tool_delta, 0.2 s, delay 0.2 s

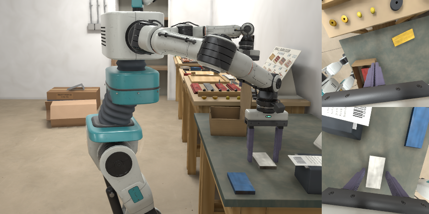R 347 430 1063, 0 100 -1, -100 0 1, 76. L 392 267 1596, -7 99 -15, 99 6 -11, 2. Base. Camera 1225, 0 23 97, 100 0 0

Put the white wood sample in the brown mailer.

R500500500500500500468 L500500500500500500498
